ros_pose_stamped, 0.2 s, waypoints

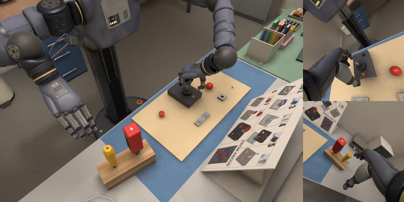R 419 -380 1111, 0 0 -100, 100 0 0, 96, tips 15 -12 123, 21 106 124, 4 106 125, -13 107 122, -28 104 102. L 476 60 955, -2 1 -100, 97 25 -2, 41, tips 15 -8 119, 15 -85 120, 6 -44 75, -10 -40 66, -21 -39 59. Base. Camera 819 -462 1585, -48 42 -77, 70 71 -5
right_pose: {position: {x: 0.4194, y: -0.3803, z: 1.1113}, orientation: {x: -0.707, y: -0.707, z: 0.000, w: 0.000}}
right_gripper: {position: 0.0960}
right_thumb: {thumb_x: 0.0150, thumb_y: -0.0120, thumb_z: 0.1231}
right_index: {index_x: 0.0211, index_y: 0.1057, index_z: 0.1242}
right_middle: {middle_x: 0.0040, middle_y: 0.1063, middle_z: 0.1253}
right_ring: {ring_x: -0.0125, ring_y: 0.1067, ring_z: 0.1216}
right_little: {little_x: -0.0281, little_y: 0.1044, little_z: 0.1022}
left_pose: {position: {x: 0.4758, y: 0.0599, z: 0.9548}, orientation: {x: -0.611, y: -0.792, z: 0.004, w: 0.012}}
left_gripper: {position: 0.0413}
left_thumb: {thumb_x: 0.0153, thumb_y: -0.0081, thumb_z: 0.1188}
left_index: {index_x: 0.0153, index_y: -0.0853, index_z: 0.1202}
left_middle: {middle_x: 0.0060, middle_y: -0.0436, middle_z: 0.0746}
left_ring: {ring_x: -0.0097, ring_y: -0.0397, ring_z: 0.0656}
left_little: {little_x: -0.0212, little_y: -0.0390, little_z: 0.0592}
base: {forward: 0.0000, left: 0.0000, turn_left: 0.000}

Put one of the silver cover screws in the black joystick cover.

right_pose: {position: {x: 0.4193, y: -0.3802, z: 1.1114}, orientation: {x: -0.707, y: -0.707, z: 0.000, w: 0.000}}
left_pose: {position: {x: 0.4916, y: 0.0562, z: 0.9507}, orientation: {x: -0.565, y: -0.825, z: 0.009, w: 0.012}}
left_gripper: {position: 0.0278}
left_thumb: {thumb_x: 0.0163, thumb_y: -0.0181, thumb_z: 0.1068}
left_index: {index_x: 0.0162, index_y: -0.0753, index_z: 0.1082}
left_middle: {middle_x: 0.0059, middle_y: -0.0436, middle_z: 0.0745}
left_ring: {ring_x: -0.0098, ring_y: -0.0400, ring_z: 0.0650}
left_little: {little_x: -0.0209, little_y: -0.0390, little_z: 0.0592}
base: {forward: -0.0001, left: 0.0000, turn_left: 0.000}
